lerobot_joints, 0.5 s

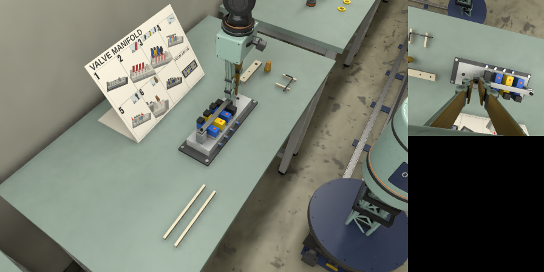R joints 70 32 114 0 33 15, 262 -641 997, 0 0 -100, 100 9 0, 17. Torso joints 151. Camera 969 -280 1733, -52 -35 -78, -56 83 0
{"j1.pos": 70.1, "j2.pos": 32.4, "j3.pos": 114.5, "j4.pos": 0.0, "j5.pos": 33.0, "j6.pos": 14.8, "grip.pos": 9, "t1.pos": 151.5}

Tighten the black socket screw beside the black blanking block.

{"j1.pos": 70.2, "j2.pos": 32.4, "j3.pos": 114.5, "j4.pos": 0.1, "j5.pos": 33.1, "j6.pos": -32.8, "grip.pos": 9, "t1.pos": 151.5}
